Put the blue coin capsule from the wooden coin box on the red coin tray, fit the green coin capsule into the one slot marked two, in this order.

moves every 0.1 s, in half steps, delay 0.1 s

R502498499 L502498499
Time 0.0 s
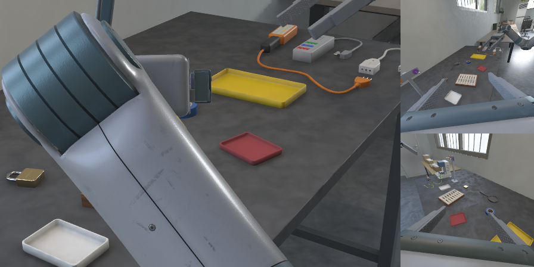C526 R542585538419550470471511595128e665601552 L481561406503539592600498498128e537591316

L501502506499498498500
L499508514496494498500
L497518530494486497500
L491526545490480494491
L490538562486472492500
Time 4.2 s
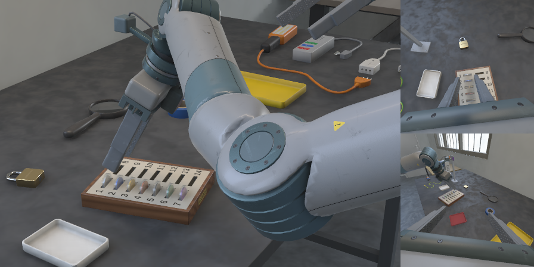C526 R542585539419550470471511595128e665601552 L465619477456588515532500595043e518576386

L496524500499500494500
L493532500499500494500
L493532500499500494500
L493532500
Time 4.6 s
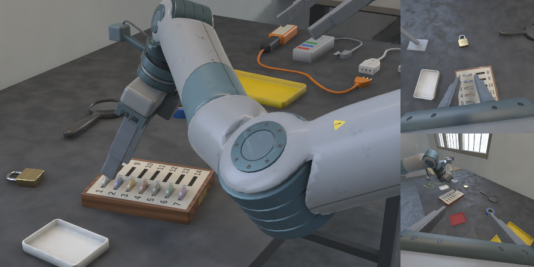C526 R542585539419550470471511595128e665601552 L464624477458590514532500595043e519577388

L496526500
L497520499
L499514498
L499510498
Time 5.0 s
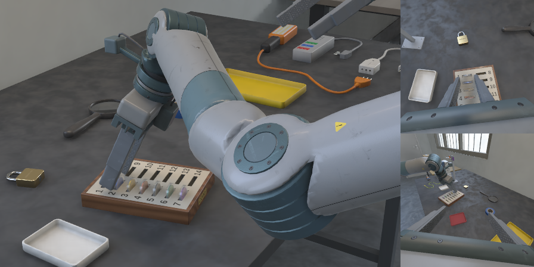C526 R542585539419550470471511595128e665601552 L463628477459590513532500595043e520578389

hold
hold
hold
hold
L501498497500500500484
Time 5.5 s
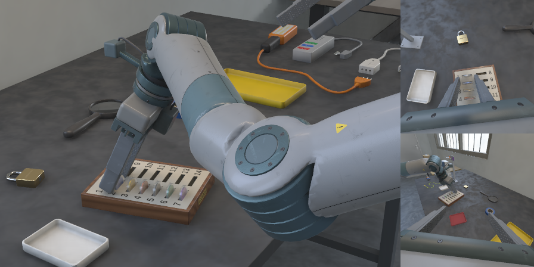C526 R542585539419550470471511595128e665601552 L463629478459590513532500595043e520578389

hold
hold
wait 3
L501490497
L501480497
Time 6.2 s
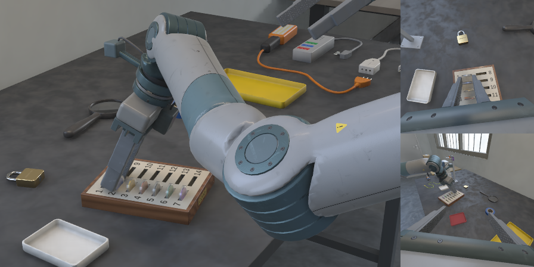C526 R542585539419550470471511595128e665601552 L463629477459590513532500595031e520578389

L501466497
L503454498
L513442506
L528436516501500502500
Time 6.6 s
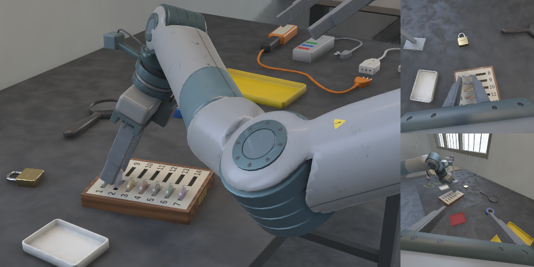C526 R542585539419550470471511595128e665601552 L463625477459590513532500595031e519577389

L555444537503506505500
L577460557506512510500
L594478570507518512500e506500522
L604490574508520514500e510504524
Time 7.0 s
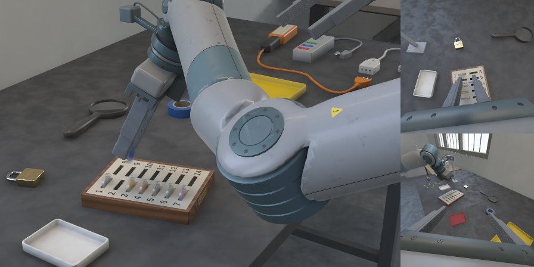C526 R542585539419550470471511595128e665601552 L469616483457589516534500594031e519575391

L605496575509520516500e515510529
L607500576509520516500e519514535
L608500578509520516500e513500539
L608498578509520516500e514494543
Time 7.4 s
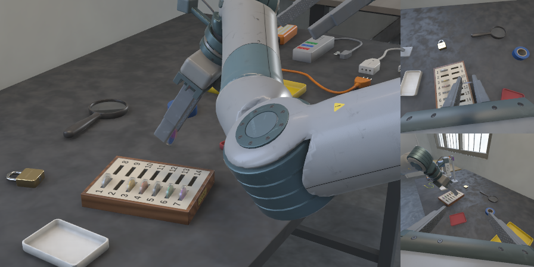C526 R542585539419550470471511595128e665601552 L486616495452584525544499590031e521576395

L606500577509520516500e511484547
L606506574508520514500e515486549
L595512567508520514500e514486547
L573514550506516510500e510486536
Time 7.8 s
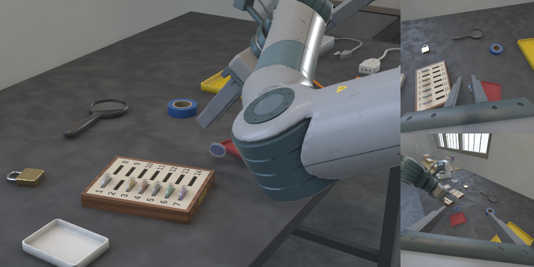C526 R542585539419550470471511595128e665601552 L503616508447578534554499584027e523574402

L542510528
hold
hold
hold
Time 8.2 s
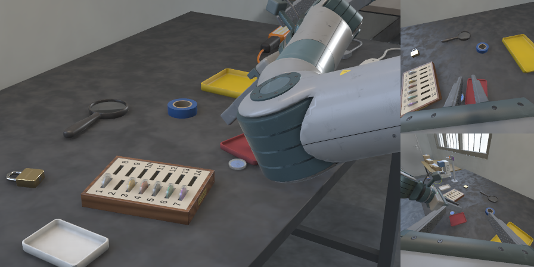C526 R542585539419550470471511595128e665601552 L512618515446575539559500581027e524573407

hold
L501500495501494497517
L501502490499488494500
L502504487499478487500e505490520
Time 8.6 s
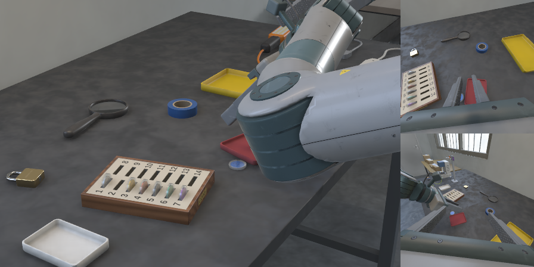C526 R542585539419550470471511595128e665601552 L512618515447575539559500581043e524573407

L500506484498470480500e504478526
L500506481497464479500e506478529
L501508478496462477500
L503510477497460476500
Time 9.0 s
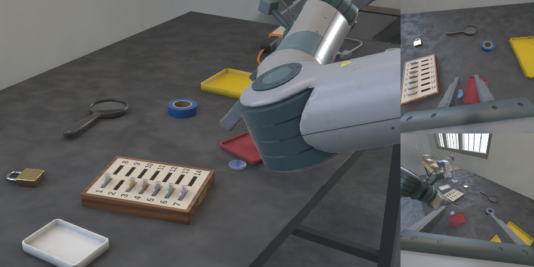C526 R542585539419550470471511595128e665601552 L512619513448580531546496588044e525570410

L503510477496460474500e512492528
L500512477496460474500e506482526
L500510477496460474500e507484524
L503510477496460474500e511492523
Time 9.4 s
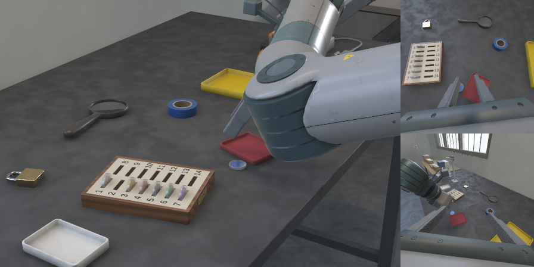C526 R542585539419550470471511595128e665601552 L512622510455587518525493597044e526569414

L503508477496460474500
L503510477496458474500
L503510477497458476500
L503512477497460476500
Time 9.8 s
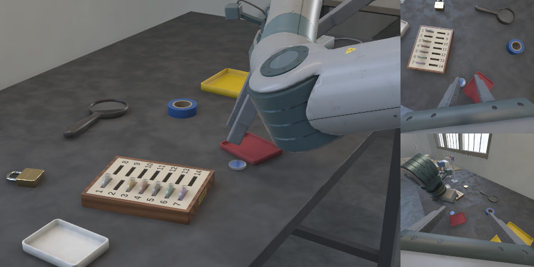C526 R542585539419550470471511595128e665601552 L512623506465593507501493600044e528569417

L503512477497460476500
L503510477496464477500
L503508482498468480500
L503504485498474485500
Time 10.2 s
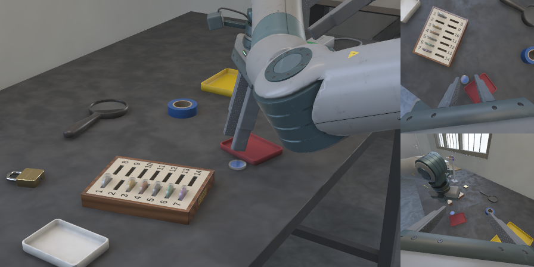C526 R542585539419550470471511595128e665601552 L513626503478598499477496597044e530570419

L503502489498480489500
L502500492499488491500
L501500495500492496500
hold
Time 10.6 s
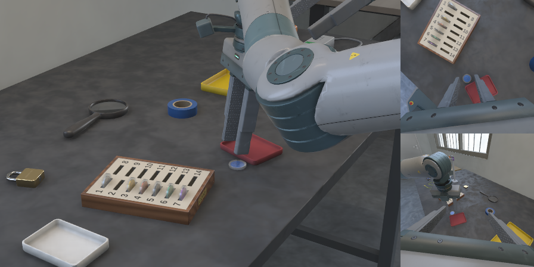C526 R542585539419550470471511595128e665601552 L513627501486599495465499594044e530570420

hold
hold
L500508496
L500520496
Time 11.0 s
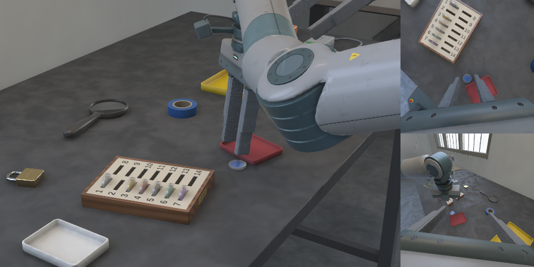C526 R542585539419550470471511595128e665601552 L513627501487599495464500593044e531570420

L499532494
L500536496
L501534497
L501528497
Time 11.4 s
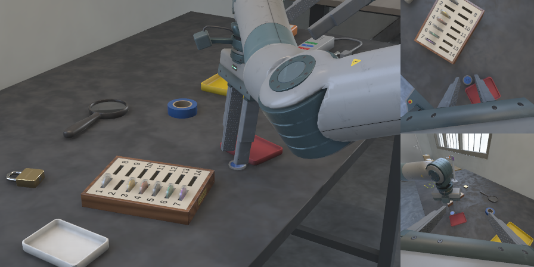C526 R542585539419550470471511595128e665601552 L513632501487599495463500593044e531572420

L501520497
L501514497
hold
hold
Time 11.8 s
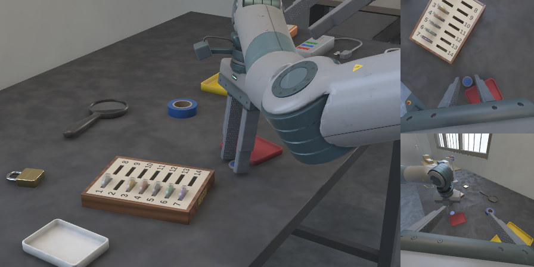C526 R542585539419550470471511595128e665601552 L513636501487599495464500593044e532574419

hold
hold
L501498497500500500474
hold
hold
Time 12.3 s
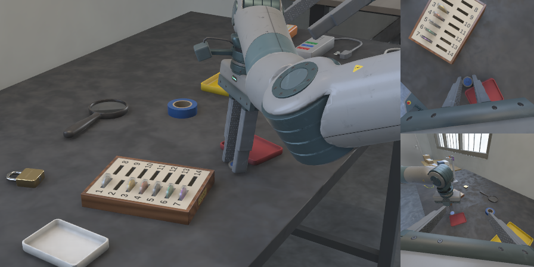C526 R542585539419550470471511595128e665601552 L513636501487599495464500593031e532574419

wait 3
L501492497
L501482497
L502468499
L504458502
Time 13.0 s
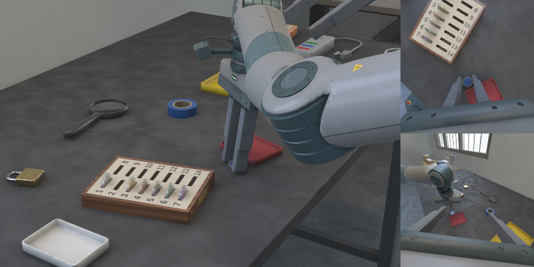C526 R542585539419550470471511595128e665601552 L513635501487599495464500593031e532573419

L507460512500506500500
L513468522499514498500
L516478528499520498500
L516486530500526500500
